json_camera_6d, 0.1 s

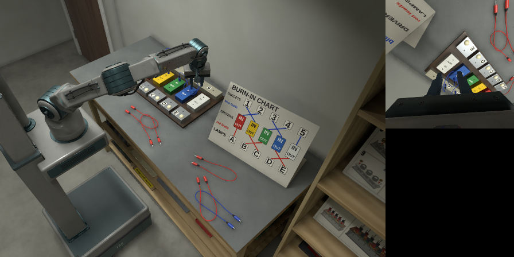R 18 -204 1417, 0 47 88, -100 8 -4, 34. Base. Camera 1164, -1 -66 -75
{"arm": {"position": [0.018, -0.204, 1.417], "rotation": [0.085, 0.878, -0.471, -0.996, 0.075, -0.039], "gripper": 0.034}, "base": [0.000, 0.000, 0.000]}

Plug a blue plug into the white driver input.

{"arm": {"position": [0.031, -0.167, 1.376], "rotation": [0.154, 0.817, -0.556, -0.988, 0.126, -0.088], "gripper": 0.034}, "base": [0.000, 0.000, 0.000]}
